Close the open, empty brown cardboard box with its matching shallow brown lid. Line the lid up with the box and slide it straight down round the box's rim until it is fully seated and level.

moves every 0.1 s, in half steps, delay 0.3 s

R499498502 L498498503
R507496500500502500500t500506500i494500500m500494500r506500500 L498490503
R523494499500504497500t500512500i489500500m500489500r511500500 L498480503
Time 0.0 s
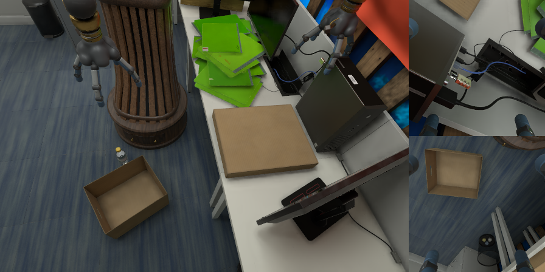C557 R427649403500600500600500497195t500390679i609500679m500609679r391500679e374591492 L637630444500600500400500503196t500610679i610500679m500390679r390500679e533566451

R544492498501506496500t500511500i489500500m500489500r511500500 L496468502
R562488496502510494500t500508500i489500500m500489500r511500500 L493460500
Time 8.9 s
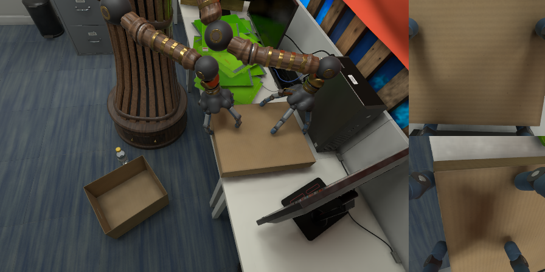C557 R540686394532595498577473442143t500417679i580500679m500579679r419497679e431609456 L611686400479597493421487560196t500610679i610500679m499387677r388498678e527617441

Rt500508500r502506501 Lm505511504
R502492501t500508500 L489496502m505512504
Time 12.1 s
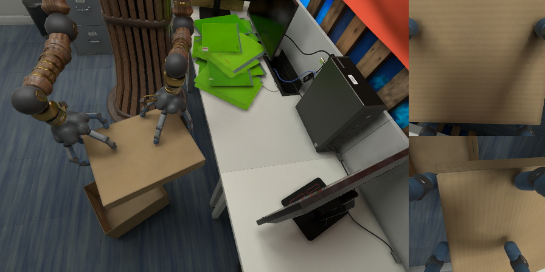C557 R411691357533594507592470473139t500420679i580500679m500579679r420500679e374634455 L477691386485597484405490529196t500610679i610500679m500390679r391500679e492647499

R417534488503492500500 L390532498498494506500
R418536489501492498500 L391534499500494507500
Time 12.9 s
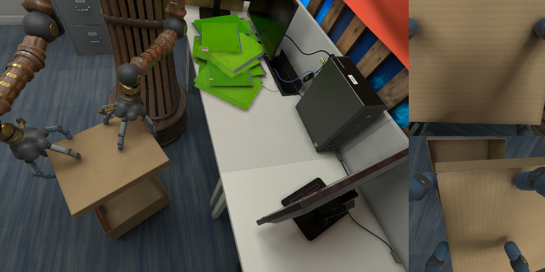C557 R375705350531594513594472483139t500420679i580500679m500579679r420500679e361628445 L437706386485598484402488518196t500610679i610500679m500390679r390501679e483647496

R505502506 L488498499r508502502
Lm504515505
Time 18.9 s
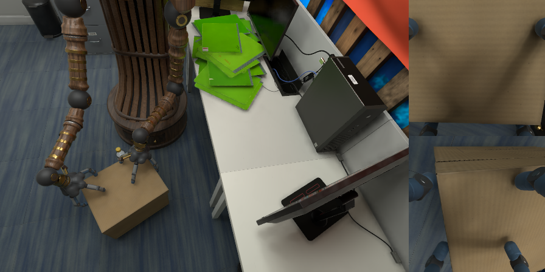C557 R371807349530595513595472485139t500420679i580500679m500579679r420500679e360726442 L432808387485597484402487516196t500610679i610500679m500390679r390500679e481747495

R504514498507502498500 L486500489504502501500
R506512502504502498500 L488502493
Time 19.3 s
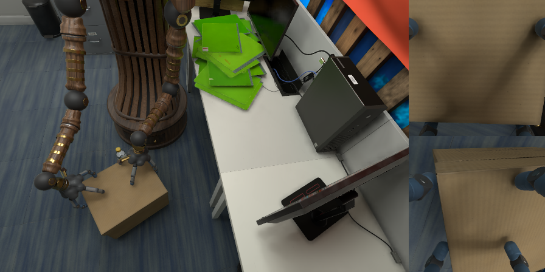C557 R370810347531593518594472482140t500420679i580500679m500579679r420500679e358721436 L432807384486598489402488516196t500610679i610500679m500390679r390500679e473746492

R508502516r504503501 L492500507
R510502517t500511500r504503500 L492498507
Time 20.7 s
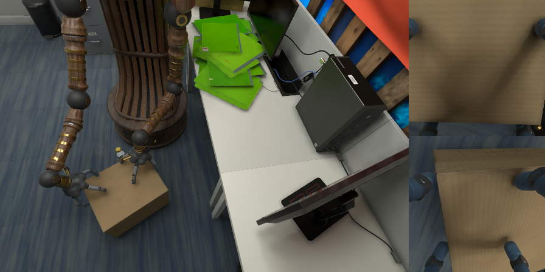C557 R370814351531594516594472483139t500420679i580500679m500579679r420500678e359725442 L432813388486598486402488517196t500610679i610500679m500391679r391500679e480747495

Rr504503501 L490500500498502503500
hold
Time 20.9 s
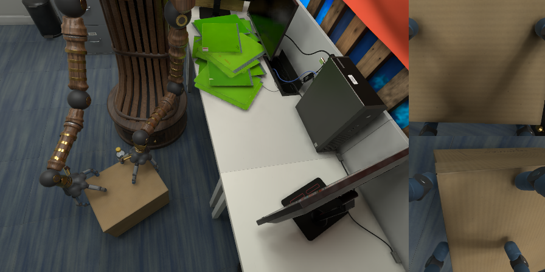C557 R370815352531594515594472483139t500420679i580500679m500579679r420500678e359726443 L432814389486598486402488517196t500610679i610500679m500391679r391500678e481747495

L490496497r505502502
R506502505 L490498497
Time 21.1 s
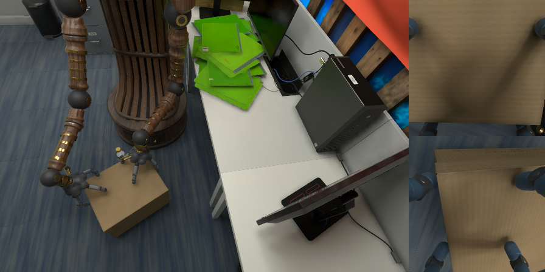C557 R370815352531594514594472483139t500421679i580500679m500579679r420500678e359727443 L432814389486598485402489517196t500610679i610500679m500390679r391500678e482747496

R506508505 L490504497m504516505r505502503
R508514506r505502500 L490510497r506502503
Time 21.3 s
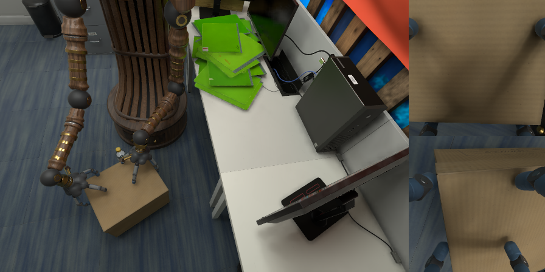C557 R370815352531594514594472483139t500421679i580500679m500579679r420500679e359727443 L432815389486598485402489517196t500610679i610500679m500390679r391500678e482747496

R508520506 L490516497
R507524508t500509501 L488520499
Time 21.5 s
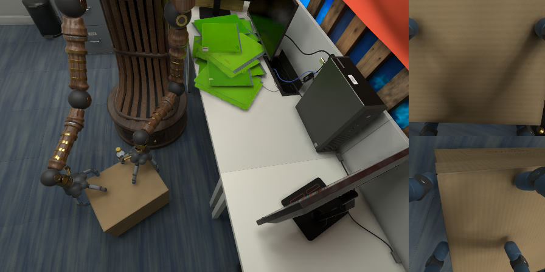C557 R370815352531594514594472483139t500421679i580500679m500579679r420500679e359727443 L432815389486598485402488517196t500610679i610500679m500390679r390500678e482747496

R507526508 L488522499
R508524506 L491522498m504517505r506503502
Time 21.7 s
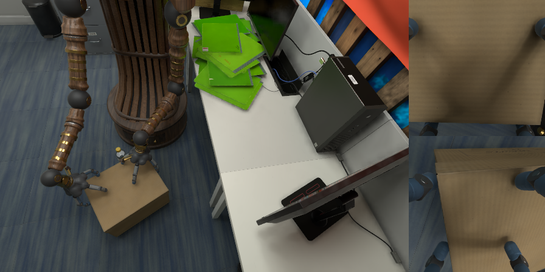C557 R370817352531594514594471483139t500421679i580500679m500579679r420500679e359726443 L432816389486598485402488517196t500610679i610500679m500390679r390500679e482747496

R506520505 L491516498
R506514505 L490510497
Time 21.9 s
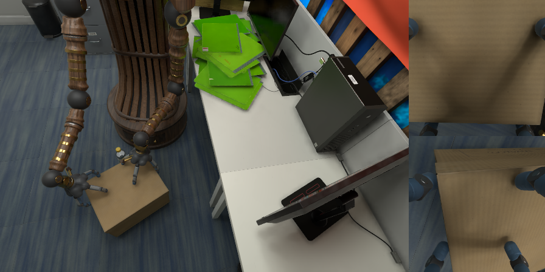C557 R370820352531594514594471483139t500420679i580500679m500579679r420500679e359726442 L432819389486598485402488517196t500610679i610500679m500390679r390499679e482747496

R508510506 L490508497m505517505
R508508506t500509500 L490506497
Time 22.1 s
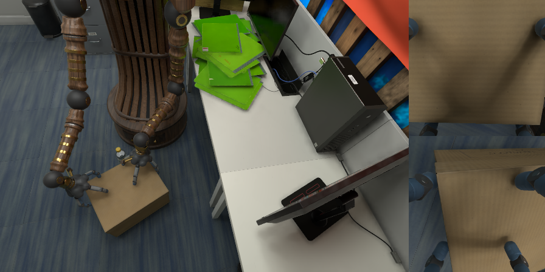C557 R370822352531594514594471483140t500420679i580500679m500579679r420500679e359725441 L432821389486598485402489517196t500610679i610500679m500390679r390499679e482747496

R507510508 L490504497
R508510509r504502500 Lr506503501
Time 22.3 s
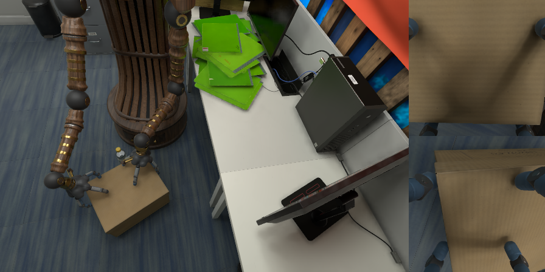C557 R370824352531594514594471483140t500420679i580500679m500579679r420500679e359724440 L432823389486598485402489517196t500610679i610500679m499390679r390500679e482747496

R508510509 L490500497
Lm505518505
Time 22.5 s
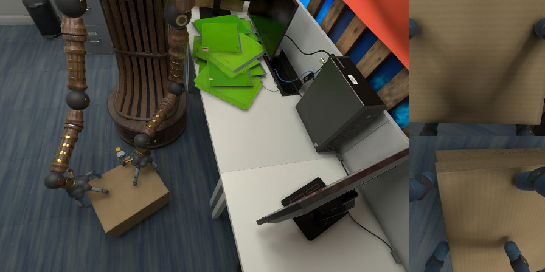C557 R370824352530594514595472483139t500420679i580500679m500579679r421500679e359724440 L432824389486598485402489517196t500610679i610500679m500390679r390500679e482747496

Lr506504502
Rt500508500r503501501
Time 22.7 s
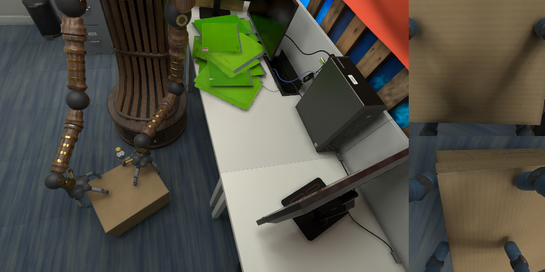C557 R370824351530594514595472483139t500421679i580500679m500579679r421501679e359724440 L432824389486598485402489517196t500610679i610500679m500390679r390500679e481747496

R506508509
R501506506 L496498502
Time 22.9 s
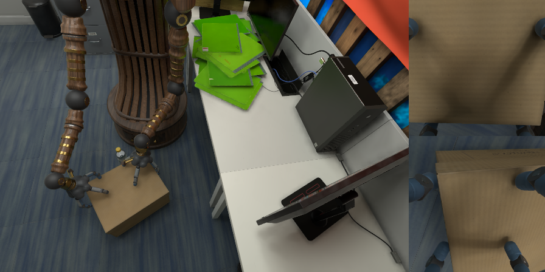C557 R370825351530594514595472483139t500421679i580500679m500579679r421501678e359724439 L432824389486598485402489517196t500610679i610500679m500390679r390500678e481747496

R496504499t500507499 L502494507
R491494496r502500500 L506486509r505502502
R488482493t500504500i498497501r501499500 L507476510m503513503r501499501
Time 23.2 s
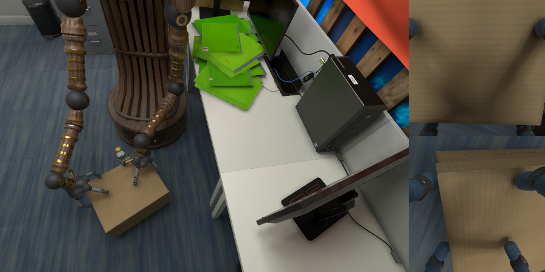C557 R370825351530594514595472483139t500421679i580501679m500579679r421501679e359724439 L432824389487598485402489517196t500610679i610500679m500390679r390500678e482747496

R485460496r498498500 L505458514m502508502r496497499
R482440504t500501500 L501440516m501503501
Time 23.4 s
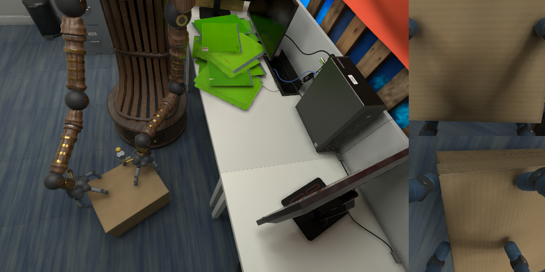C557 R369825351530594515595472483137t500423679i581502679m500579679r422502679e358723438 L433824390486598485402489517196t500610679i610500679m502394680r393503680e483747496

R479428515t500496500i500501500 L495428521m499498500r496498499
R477424521t500494500 L488426526m497489497r498499499
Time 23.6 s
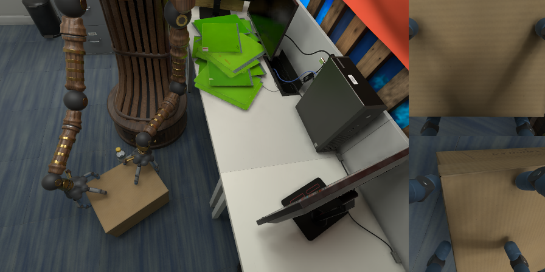C557 R368823350531594515594471483135t500425678i581500679m500579679r423502679e357722438 L434822391485598485402488517190t500610679i610500679m503401682r395503681e486748497

R479430525 L483432527m496488496
R481442526 L481442526m497490497
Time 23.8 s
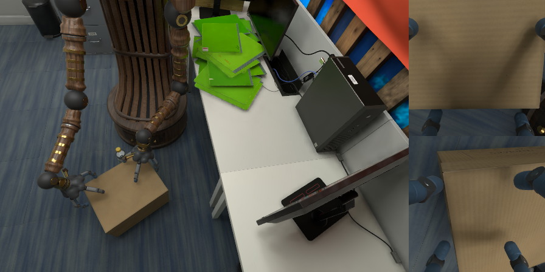C557 R366817350532594514594471483133t500427679i579499679m500579679r422500679e357724440 L434815393485598484402487518186t500610679i610500679m504404683r393501680e488747499

R485460521t500499500 L486460519
R490476513 L492476511m500497499
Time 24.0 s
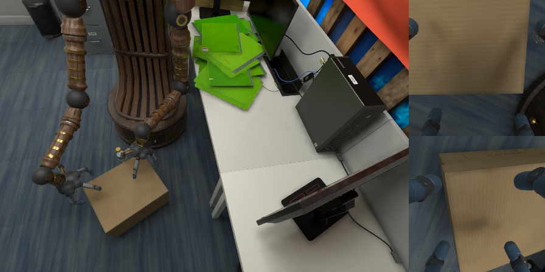C557 R363808352532594514594471483137t500423679i579500679m500579679r421500679e357727445 L433807396485598484402487518190t500610679i610500679m503401682r391500679e490747500

R495488506 L496490505
L499496502
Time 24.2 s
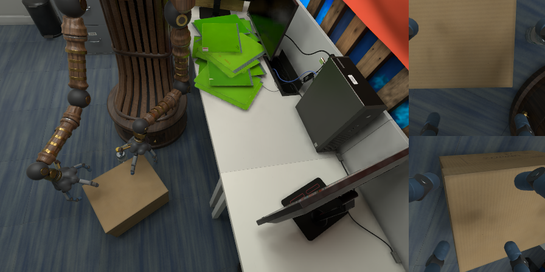C557 R361802355532594514594471483139t500421679i580500679m500579679r421500679e356730448 L431800398485598484402487518196t500610679i610500679m500393680r391500679e491747500

hold
hold
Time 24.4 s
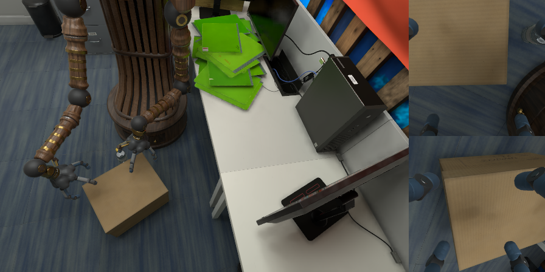C557 R360799356532594514594471483139t500421679i580500679m500579679r421500679e356730449 L430798400485598484402488518196t500610679i610500679m500391679r391500679e491747500

hold
hold
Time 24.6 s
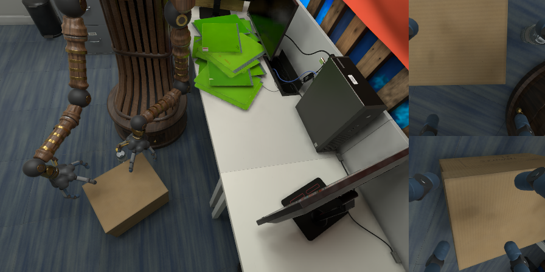C557 R360799357532594514594471483139t500421679i580500679m500579679r421500679e356730449 L429797400485598484402487518196t500610679i610500679m500390679r391500679e491747500

R503498500 L501500498
hold
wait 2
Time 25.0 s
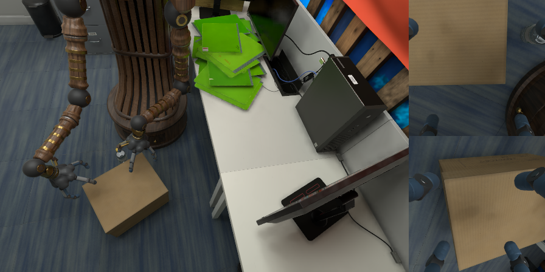C557 R360799357532594515594471483139t500421679i580500679m500579679r421500679e356730449 L429797400485598485402487518196t500610679i610500679m500390679r391500679e490747500

hold
hold
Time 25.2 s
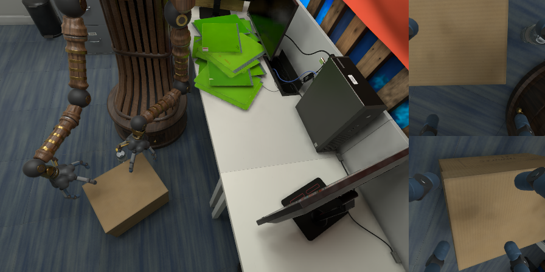C557 R360799357532594515594471483139t500421679i580500679m500579679r421500679e356730449 L429797400485598485402487518196t500610679i610500679m500390679r391500679e490747500

hold
hold
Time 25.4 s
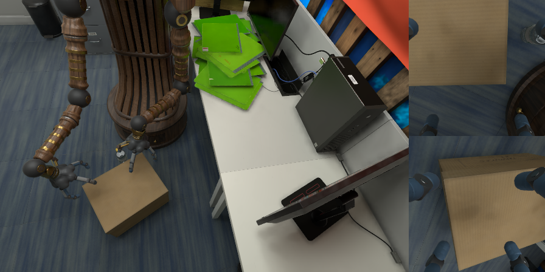C557 R360799357532594515594471483139t500421679i580500679m500579679r421500679e356730449 L430797400485598485402487518196t500610679i610500679m500390679r391500679e490747500

hold
hold
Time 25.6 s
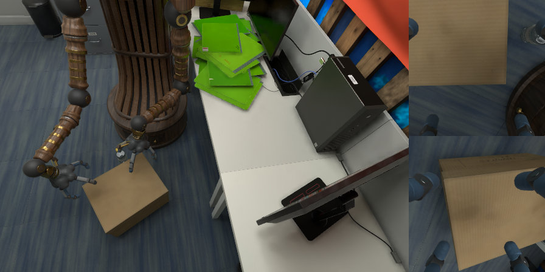C557 R360799357532594515594471483139t500421679i580500679m500579679r421500679e356730449 L430797400485598485402487518196t500610679i610500679m500390679r391500679e490747500

hold
hold
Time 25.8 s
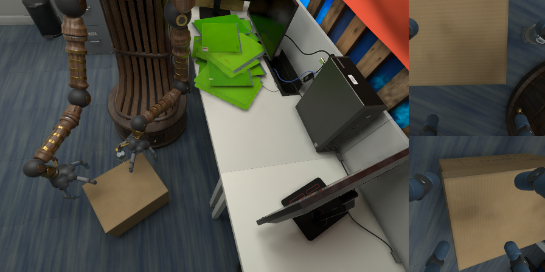C557 R360799357532594515594471483139t500421679i580500679m500579679r421500679e356730449 L430797400485598485402487518196t500610679i610500679m500390679r391500679e490747500

done
